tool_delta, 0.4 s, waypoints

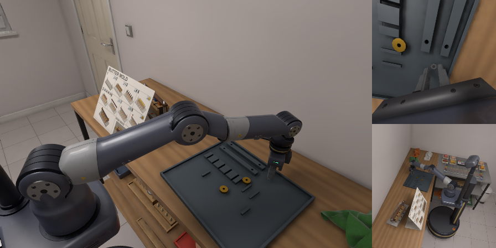R 319 611 557, 0 100 0, 41 0 91, 22. Base. Camera 649, 0 57 82, 100 0 0

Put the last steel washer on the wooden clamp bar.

R500499519 B500500500
